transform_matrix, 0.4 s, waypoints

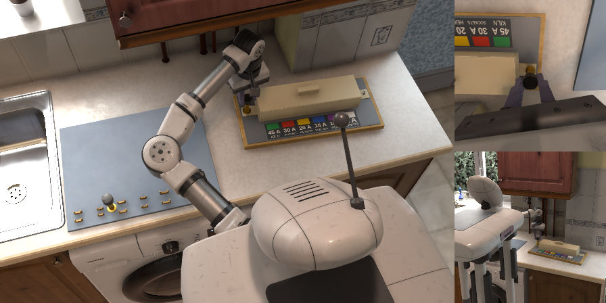R 755 -106 97, -1 -1 -100, -11 99 -1, 28. Base. Camera -58 200 1252, 49 -14 -86, -30 -95 -1
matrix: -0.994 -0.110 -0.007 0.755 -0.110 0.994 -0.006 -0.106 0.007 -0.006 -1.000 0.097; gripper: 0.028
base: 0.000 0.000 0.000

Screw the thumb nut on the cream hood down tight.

matrix: -0.928 0.374 -0.001 0.757 0.374 0.927 -0.022 -0.104 -0.008 -0.021 -1.000 0.097; gripper: 0.000
